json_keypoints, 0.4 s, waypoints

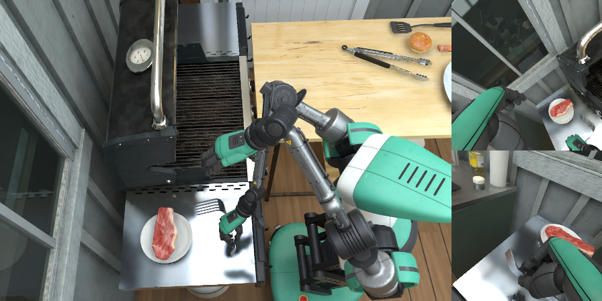R 427 23 50, -9 35 -93, 97 26 0, 0, tips 15 38 124, 22 50 126, 4 51 124, -12 48 120, -27 48 109. L 429 -38 590, 0 0 -100, -100 0 0, 96, tips 15 12 123, 21 -106 124, 4 -106 125, -13 -107 122, -28 -104 102. Camera 443 407 1490, 0 -46 -89, -100 4 -2
{"right": {"points": [438.2, -19.1, 162.3, 417.8, 20.3, 50.4, 437.1, 25.5, 50.5], "thumb": [14.5, 38.1, 124.4], "index": [21.7, 50.1, 125.6], "middle": [4.3, 50.8, 123.7], "ring": [-12.1, 48.2, 120.4], "little": [-27.4, 48.1, 109.0]}, "left": {"points": [429.5, -37.7, 710.2, 371.4, -37.7, 590.2, 487.4, -37.7, 590.1], "thumb": [15.1, 12.0, 123.1], "index": [21.1, -105.6, 124.2], "middle": [4.0, -106.2, 125.3], "ring": [-12.5, -106.9, 121.5], "little": [-28.1, -104.4, 102.2]}}

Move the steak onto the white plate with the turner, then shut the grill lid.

{"right": {"points": [430.0, 45.7, 105.7, 417.9, 45.6, -14.1, 437.4, 49.9, -14.4], "thumb": [17.0, 70.2, 108.3], "index": [18.0, 26.6, 113.7], "middle": [4.4, 49.0, 122.8], "ring": [-10.6, 40.1, 115.6], "little": [-28.2, 47.8, 108.9]}, "left": {"points": [429.3, -37.9, 710.2, 371.2, -38.1, 590.3, 487.2, -38.1, 590.1]}}
